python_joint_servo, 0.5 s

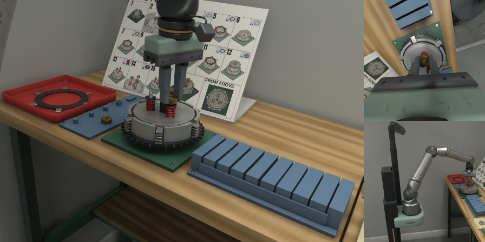R joints -34 31 -26 85 14 67 111, 580 151 109, 0 0 -100, -96 27 0, 24. Torso joints 441. Camera 23 -223 372, 77 48 -43, 55 -83 7
arm.servo_j([-0.585, 0.545, -0.453, 1.488, 0.249, 1.169, 1.934])
arm.gripper.move(0.024)
torso.move(0.441)

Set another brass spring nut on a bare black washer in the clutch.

arm.servo_j([-0.734, 0.596, -0.688, 1.492, 0.397, 1.196, 2.940])
arm.gripper.move(0.000)
